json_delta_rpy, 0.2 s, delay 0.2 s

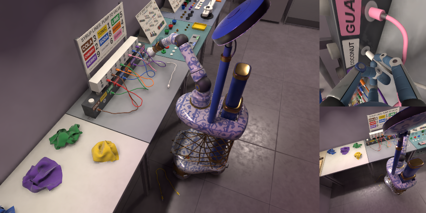R 672 -293 917, 72 15 -67, -68 31 -66, 20, tips 0 28 100, 9 7 147, -10 9 147. Base. Camera -143 1226 2169, 27 -62 -74, -92 -39 -1

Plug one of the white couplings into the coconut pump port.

{"arm": {"position": {"x": 9.1, "y": -0.4, "z": 2.6}, "grip": 0.07}}
